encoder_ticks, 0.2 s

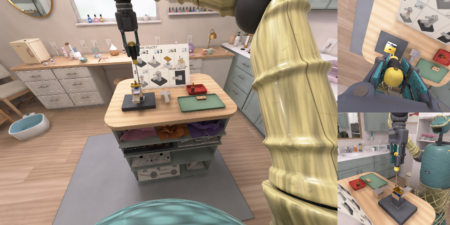R joints 129 5 71 65 131 96 44, 773 117 308, 0 0 -100, 20 -98 0, 31. Torso joints 503. Base. Camera 132 -34 462, 76 -2 -65, -4 -100 -2
3516,2100,2857,2785,3534,3137,2546,31,503,0,0,2048

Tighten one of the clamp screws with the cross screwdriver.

3487,2108,2908,2783,3490,3164,2252,21,503,0,0,2048
